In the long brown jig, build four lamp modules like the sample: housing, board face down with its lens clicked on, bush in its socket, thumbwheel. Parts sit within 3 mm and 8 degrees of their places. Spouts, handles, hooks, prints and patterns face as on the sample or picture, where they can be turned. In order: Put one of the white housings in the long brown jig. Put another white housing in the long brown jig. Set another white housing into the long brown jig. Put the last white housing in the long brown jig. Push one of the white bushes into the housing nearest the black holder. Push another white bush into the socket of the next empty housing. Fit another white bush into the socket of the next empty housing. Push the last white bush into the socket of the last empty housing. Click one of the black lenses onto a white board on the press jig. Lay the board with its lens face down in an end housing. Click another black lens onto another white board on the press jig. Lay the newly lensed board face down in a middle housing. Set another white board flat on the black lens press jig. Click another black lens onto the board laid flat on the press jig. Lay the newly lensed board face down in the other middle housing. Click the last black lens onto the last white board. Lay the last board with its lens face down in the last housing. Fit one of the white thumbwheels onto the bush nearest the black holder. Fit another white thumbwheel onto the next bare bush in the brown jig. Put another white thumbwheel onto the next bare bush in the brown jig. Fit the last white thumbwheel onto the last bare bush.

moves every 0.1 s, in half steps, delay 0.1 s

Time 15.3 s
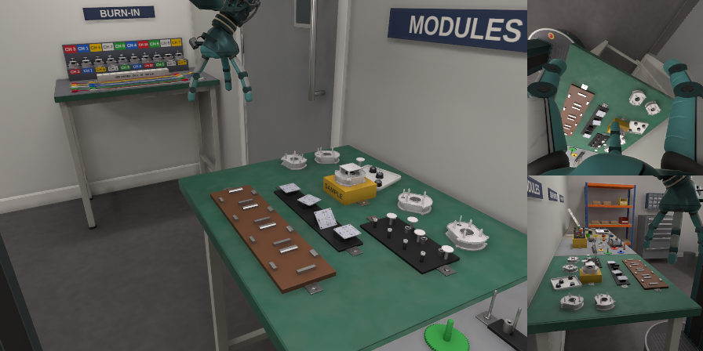C525 R471556504500600500591500541148t500416653i573542653m427542653e464487451

hold
R500500497496510499500t500506500i495497500m505497500
R498500493488524495500t500512500i490494500m510494500e494506498
R494500485482532493500t500511500i490494500m510494500
R491502477478534492500t500509500i491495500m509495500
R493500481481526494500t500506500i491495500m509495500
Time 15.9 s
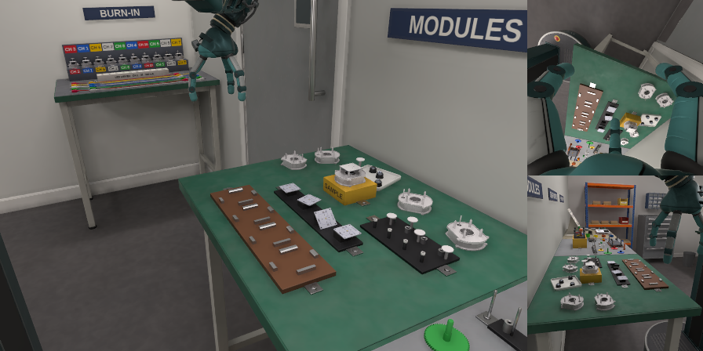C525 R471556502503599490597500525127t500428653i562536653m438536653e464489451

Rt500505500i491495500m509495500
Rt500505500i491495500m509495500
Rt500507500i491495500m509495500
Rt500508500i490494500m510494500
Rt500508500i490494500m510494500
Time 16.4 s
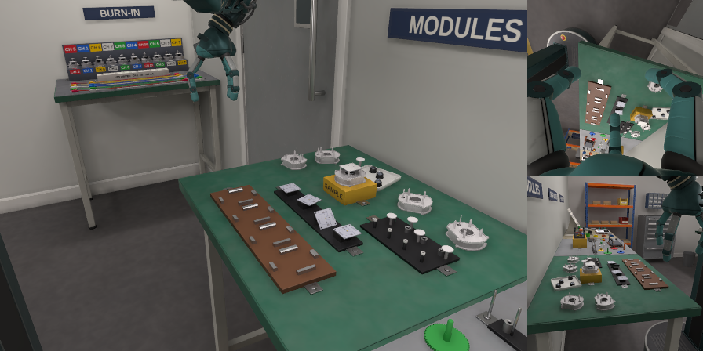C525 R470556500503599484599499517100t500438653i549528653m451528653e463489451

Rt500508500i496498500m504498500
Rt500508500i497498500m503498500 B503500500
Rt500508500 B513500500
Rt500500499i494497499m506497499 B527500500
Rt500508499i485491497m515491497 B541500500
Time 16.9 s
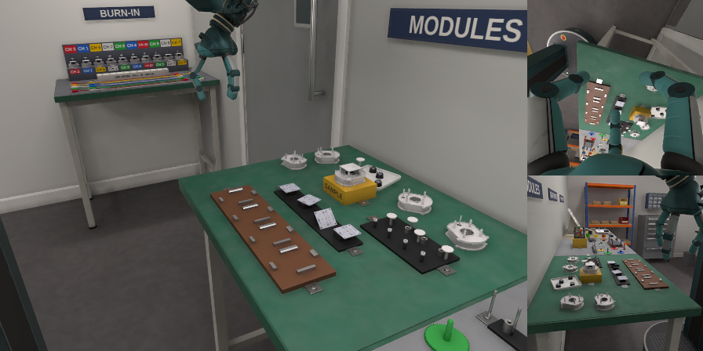C525 R471556500504599484599499517082t500449653i542524653m458524653e465489452

Rt500502500i498499500m502499500 B552500500
R510506503t500503500i504503500m496503500 B559500500
Ri508505501m492505501 B562500500
B562500500
B558500500
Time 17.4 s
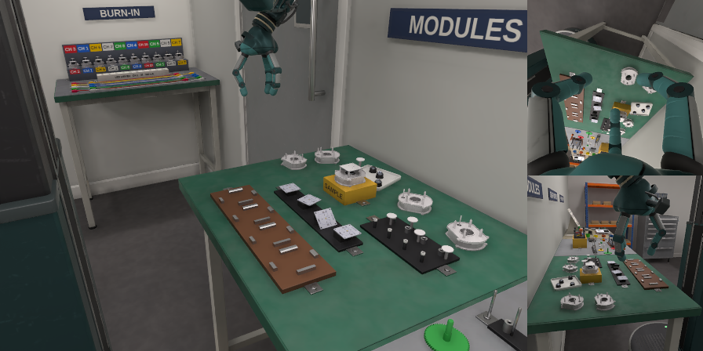C525 R500556513503599484599500517076t500453652i540523652m460523652e490489463

B551500500
B540500500
B527500500
B513500500
hold
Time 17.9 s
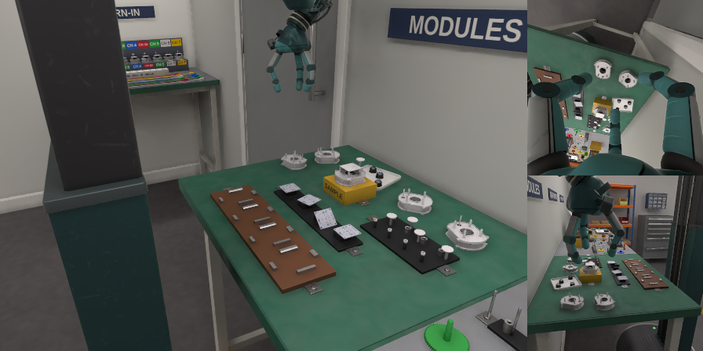C525 R520557523503599484599500517077t500453652i541524652m459524652e512489473

hold
hold
hold
hold
hold
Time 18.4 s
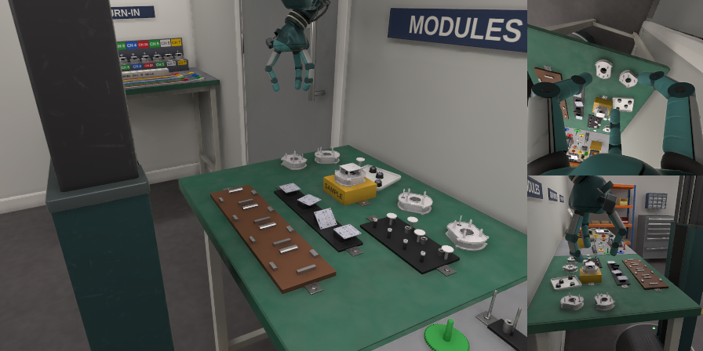C525 R519556522503599484599499517077t500453652i541524652m459524652e512489473

hold
hold
hold
hold
R503508497497510500500
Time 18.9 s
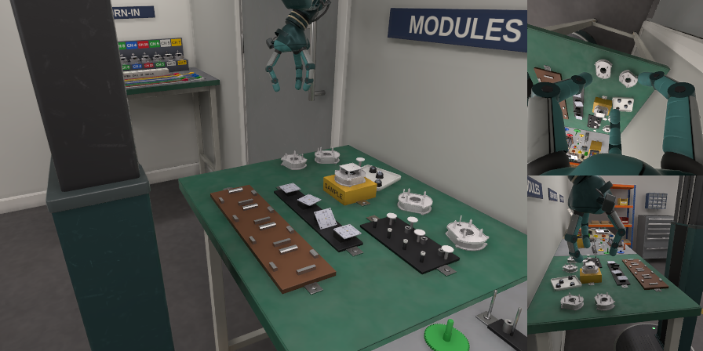C525 R519556522503599484599499517077t500453652i541524652m459524652e512489473

R502516491496522499500
R501526483495536496500
R499534476495548493500
R500542472501560490500
R500546469508566488500
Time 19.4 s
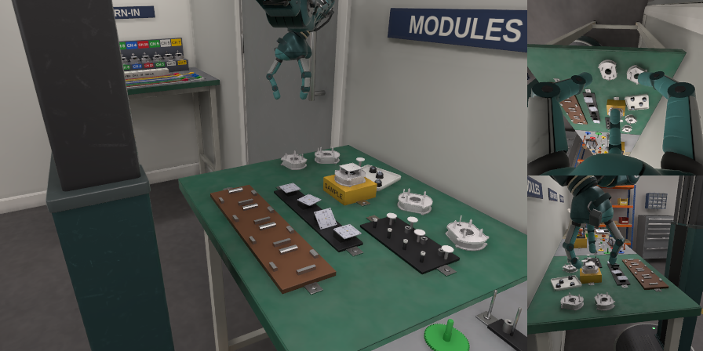C525 R519562518501598480599496487077t500453652i541524652m459524652e512503468

R501550464510574488500
R501554462513582488500
R499560460515588489500
R499564460516590490500
R501564462515588492500
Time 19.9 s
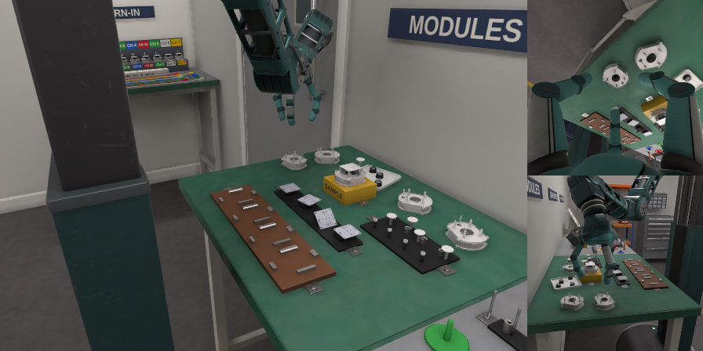C525 R519575510501599488570491429077t500453652i541524652m459524652e506532445

R501564462514582496500
R502552470511566499500
R501536480508544499500
R499518492504524498500
hold
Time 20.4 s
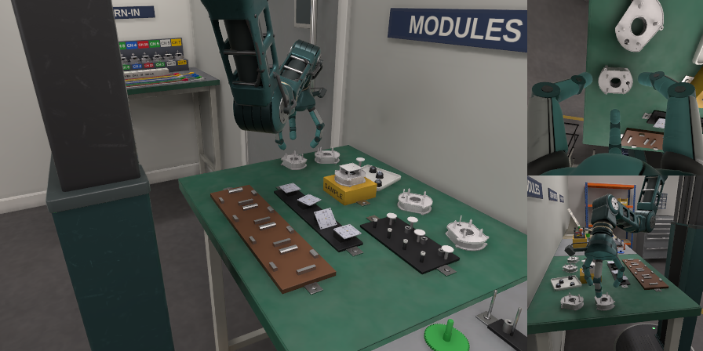C525 R520590501500600500510500401077t500453652i541524652m459524652e497546425

hold
hold
hold
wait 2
R500506500
R500516500
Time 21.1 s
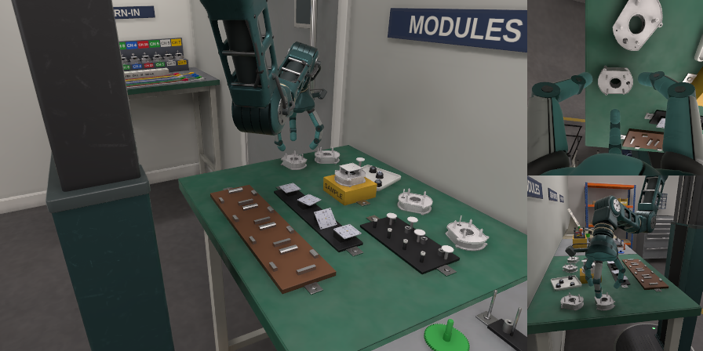C525 R519591501500600500509500400077t500453652i541524652m459524652e496546424

R500528497
R498536496
R500538497502502501500
R498534499
R500526500
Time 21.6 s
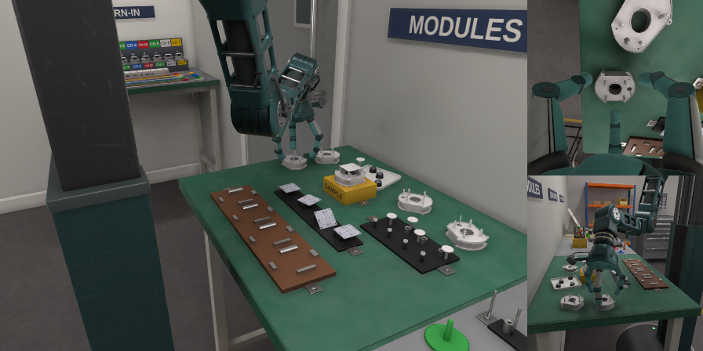C525 R519598501500600500508500400077t500453652i541524652m459524652e496547423

R500516500
R500508500
hold
hold
hold
